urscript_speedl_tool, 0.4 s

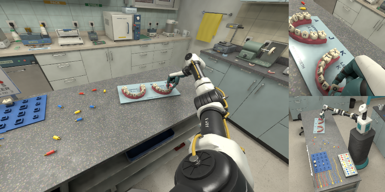R 213 444 654, -17 97 -20, -77 0 64, 2, tips 16 34 124, 16 58 126, 7 45 63, -10 43 56, -22 42 51. Base. Head -46 35. Camera 1385, 4 63 77, 100 -6 0

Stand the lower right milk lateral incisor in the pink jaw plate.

speedl(in_tool([-0.005, 0.000, 0.024, 0.00, 0.00, 0.00]), a=5)
rq_move(254)
set_thumb([0.000, 0.000, 0.000])
set_index([0.000, 0.000, 0.000])
set_middle([0.000, 0.000, 0.000])
set_ring([0.000, 0.000, 0.000])
set_little([0.000, 0.000, 0.000])
set_base([0.000, 0.000, 0.000])
set_head([0.00, 0.00])
